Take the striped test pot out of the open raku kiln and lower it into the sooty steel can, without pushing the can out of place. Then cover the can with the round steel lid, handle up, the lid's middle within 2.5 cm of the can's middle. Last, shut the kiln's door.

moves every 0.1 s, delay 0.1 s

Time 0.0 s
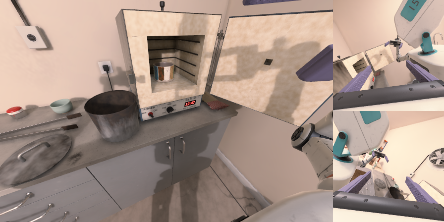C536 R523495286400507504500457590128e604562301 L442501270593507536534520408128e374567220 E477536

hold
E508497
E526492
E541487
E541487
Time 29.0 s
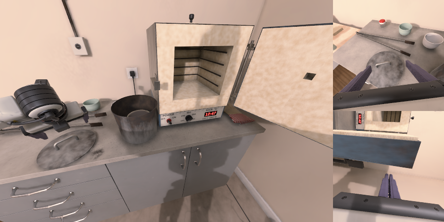C533 R672502332479517596498401517003e634538241 L390578337449572547568500573126e373536250 E487533

L490509495
hold
L500500500
hold
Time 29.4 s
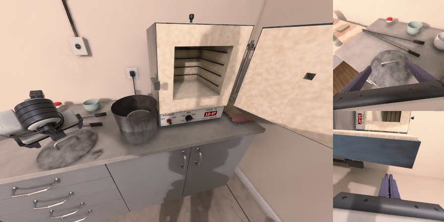C533 R672502332479517596498401517003e634538241 L384583334445571545563500577126e372539248 E487533

hold
hold
L495509504
L490518508
L487525510
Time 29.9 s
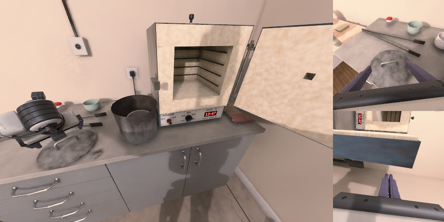C533 R672502332479517596498401517003e634538241 L383585335445571545563500577126e372539248 E487533

L487526511
L488524510
L489521510e501506501
L491518508e500503500
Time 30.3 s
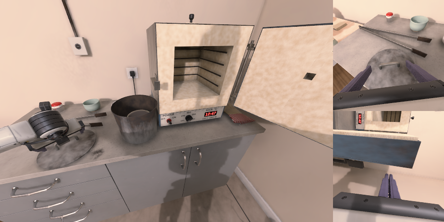C533 R672502332479517596498402517003e634538241 L378596340445571544563500577126e372544248 E487533

L492515507
L493512506
L494510505
L496506503
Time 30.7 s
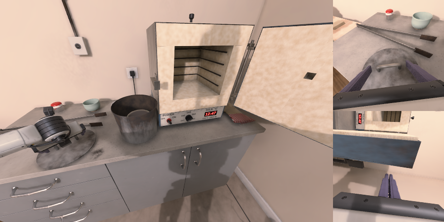C533 R672502332479517596498402517003e634538242 L374602343445571545563500577126e373545249 E487533

hold
hold
L500500500500500500460
L500500500500500500460
L500500500500500500460
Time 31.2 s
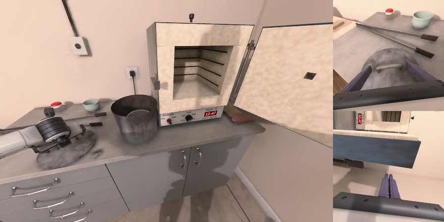C533 R672502332479517596498402517003e634538242 L373603343445571545563500577126e373546249 E487533

L500500500500500500460
L500500500500500500471
hold
hold
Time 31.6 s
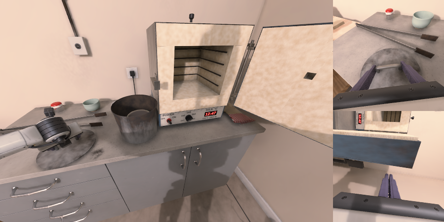C533 R672502332479517596498401517003e634538242 L373603343445571545563500577090e373546249 E487533

hold
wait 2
L501487500
L502473501500501500500
L506460503500503500500
